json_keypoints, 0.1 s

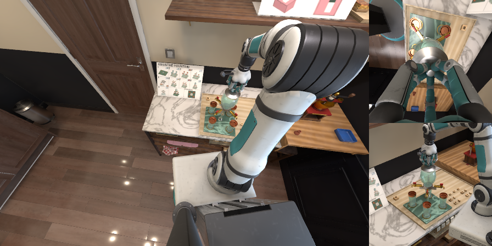R 525 -196 1247, 5 -5 -100, 50 -86 7, 15, tips 0 -15 146, 15 -5 144, 10 13 144, -9 13 146, -14 -5 144. Base. Camera 8 178 1792, 50 -6 -86, -13 -99 0
{"arm": {"points": [519.4, -189.1, 1366.5, 516.2, -180.4, 1245.6, 533.9, -210.8, 1248.1], "thumb": [0.0, -15.2, 146.5], "index": [15.2, -5.3, 144.4], "middle": [9.5, 13.0, 144.3], "ring": [-9.2, 12.5, 145.6], "little": [-14.3, -4.6, 144.1]}, "base": [0.0, 0.0, 0.000]}

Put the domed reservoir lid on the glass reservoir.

{"arm": {"points": [520.1, -190.2, 1362.2, 519.8, -186.9, 1241.8, 530.0, -204.5, 1243.0], "thumb": [0.0, 0.4, 137.3], "index": [-0.4, -0.8, 134.7], "middle": [0.2, -0.8, 134.5], "ring": [1.1, -5.2, 132.6], "little": [0.4, -0.3, 135.1]}, "base": [0.0, -0.1, 0.000]}
